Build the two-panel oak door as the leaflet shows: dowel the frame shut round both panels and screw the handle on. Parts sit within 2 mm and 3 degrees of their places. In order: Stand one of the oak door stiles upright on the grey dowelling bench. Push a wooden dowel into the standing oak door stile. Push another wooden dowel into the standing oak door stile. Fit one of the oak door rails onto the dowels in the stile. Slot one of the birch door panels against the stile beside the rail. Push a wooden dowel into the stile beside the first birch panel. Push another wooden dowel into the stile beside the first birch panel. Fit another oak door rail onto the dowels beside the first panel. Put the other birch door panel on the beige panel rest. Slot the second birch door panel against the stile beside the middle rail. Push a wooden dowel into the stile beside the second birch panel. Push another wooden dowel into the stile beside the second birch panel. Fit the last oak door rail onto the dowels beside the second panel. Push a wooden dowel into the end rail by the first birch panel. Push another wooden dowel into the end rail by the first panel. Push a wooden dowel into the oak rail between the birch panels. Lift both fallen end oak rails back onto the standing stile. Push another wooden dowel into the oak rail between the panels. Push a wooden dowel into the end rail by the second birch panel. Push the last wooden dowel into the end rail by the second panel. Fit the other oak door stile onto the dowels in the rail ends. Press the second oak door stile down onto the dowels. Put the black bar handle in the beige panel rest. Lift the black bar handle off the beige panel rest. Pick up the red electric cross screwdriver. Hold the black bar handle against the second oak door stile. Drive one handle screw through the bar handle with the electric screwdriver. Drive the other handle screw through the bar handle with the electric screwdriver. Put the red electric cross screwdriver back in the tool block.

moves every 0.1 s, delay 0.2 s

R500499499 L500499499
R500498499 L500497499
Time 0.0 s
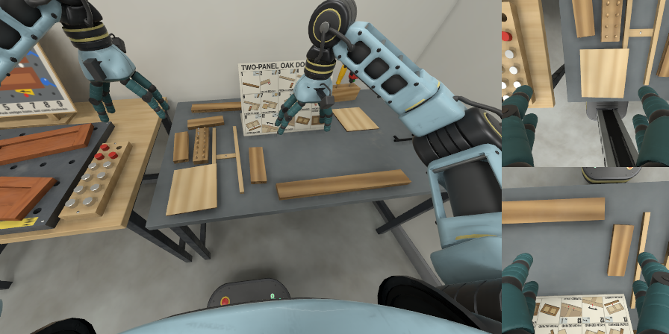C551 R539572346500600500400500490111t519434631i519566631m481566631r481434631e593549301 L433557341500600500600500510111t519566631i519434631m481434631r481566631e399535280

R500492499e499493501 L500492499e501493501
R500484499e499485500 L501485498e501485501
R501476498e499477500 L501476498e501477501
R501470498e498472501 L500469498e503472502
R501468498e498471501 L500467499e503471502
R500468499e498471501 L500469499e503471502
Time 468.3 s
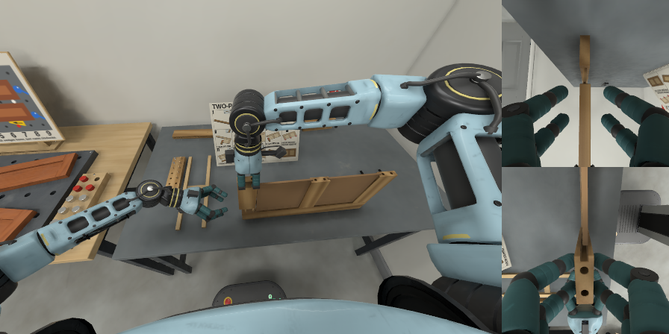C551 R501600317497600499509499400012t519485630i519513630m481513631r481485631e577534305 L478633316587548508491500600038t519527631i519473631m481473631r481527631e387582252

R504500499500500497500
hold
R503500498
hold
hold
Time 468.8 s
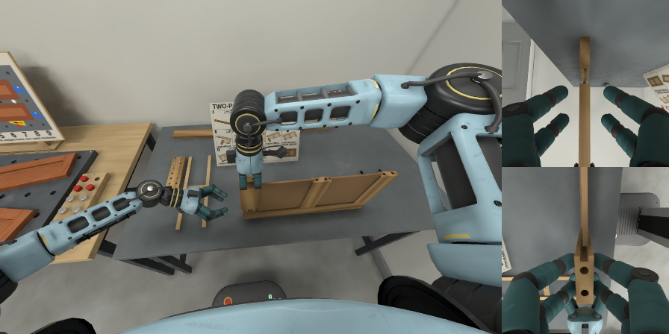C551 R502600317500600499509499400012t519485630i519513630m481513631r481485631e577534305 L478633316587548508491500600038t519527631i519473631m481473631r481527631e387582252

R501499498500500501500
R499498497500500502500
hold
hold
hold
hold
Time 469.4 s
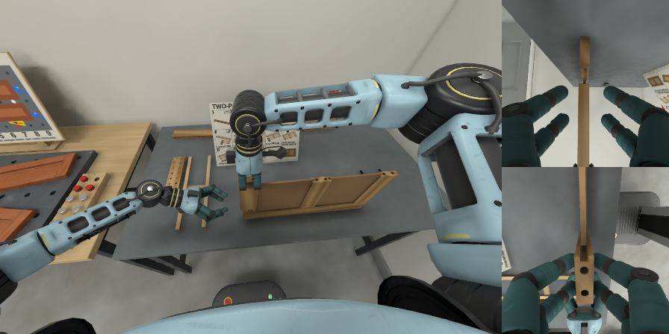C551 R501600317498600499509499400012t519485630i519513630m481513631r481485631e577534305 L478633316587548508491500600038t519527631i519473631m481473631r481527631e387582252

hold
R501499499500500501500
R501499500
R504499500
R506500500
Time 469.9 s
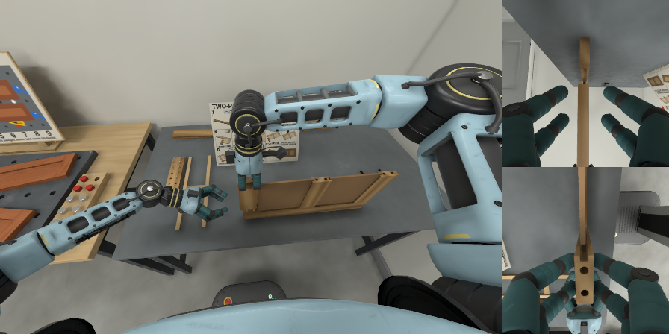C551 R501600317498600498509499400012t519485630i519513630m481513631r481485631e577534305 L478633316587548508491500600038t519527631i519473631m481473631r481527631e387582252

R506500500
R504500500500500499500
hold
R502500500500500498500
hold
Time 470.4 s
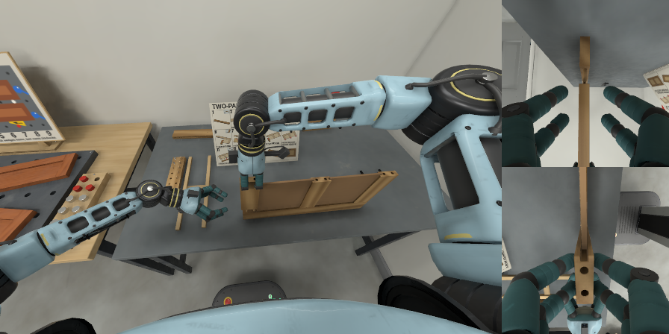C551 R502600317498600498509499400012t519485630i519513630m481513631r481485631e578535305 L478633316587548508491500600038t519527631i519473631m481473631r481527631e386582252

hold
hold
R501500498
R500501498 L503499499
R500505498 L507499500
R500509498 L513498500
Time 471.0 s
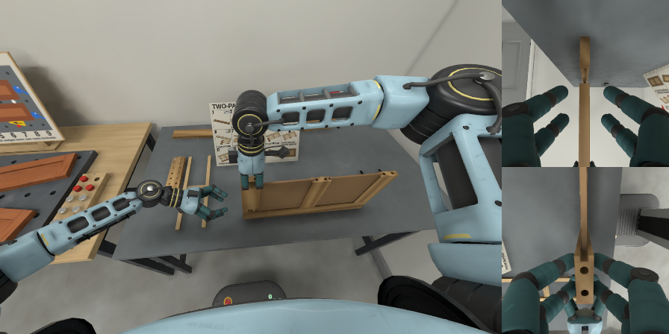C551 R503600317499600498509498400012t519485630i519513630m481513631r481485631e578535305 L478633316587548508491500600038t519527631i519473631m481473631r481527631e387582252

R501512499 L521497501
R501514499 L528496501
R501515499 L534495502
R501516500 L537495503
R501514500500499499500e498502501 L538496503
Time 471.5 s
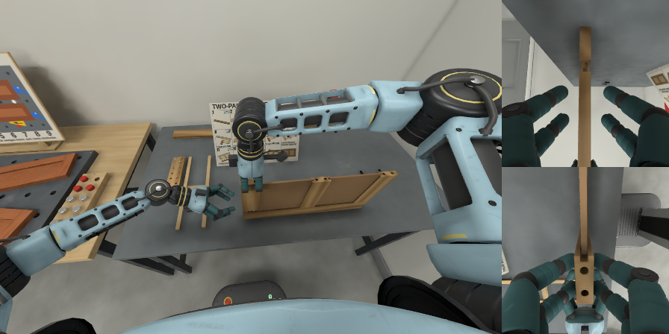C551 R502604318499600499509499400011t519485630i519513630m481513631r481485631e577536306 L486632316587548508491500600038t519527631i519473631m481473631r481527631e390584257

Rt500526486i500463474m500461472r500540472 L536496504
L526497503
hold
hold
hold
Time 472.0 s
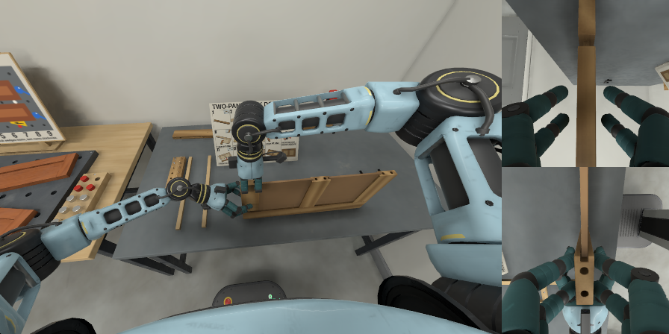C551 R502605318500600499510499400011t519485630i519513630m481513631r481485631e576536307 L499631318587548508491500600038t519527631i519473631m481473631r481527631e395586265

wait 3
L500500501
L500500502
hold
L500500501
hold
hold
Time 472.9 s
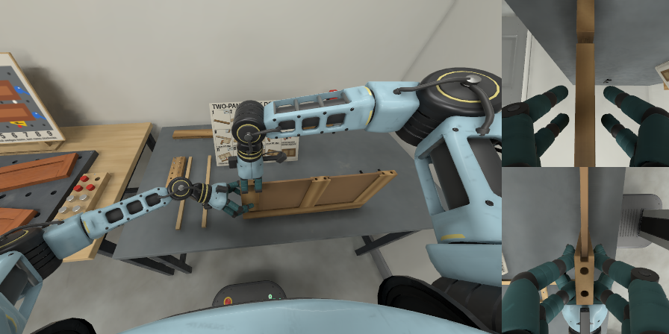C551 R502605318500600499510499400011t519485630i519513630m481513631r481485631e576536307 L499630318587548508491500600038t519527631i519473631m481473631r481527631e396586265

Lt500496500i500505500m500505500r500495500
hold
Lt500496500i500506500m500505500r500495500
Lt500496500i500506500m500505500r500495500
Lt500496500i500506500m500505500r500495500
Lt500496500i500506500m500505500r500495500
Lt500496500i500506500m500505500r500495500
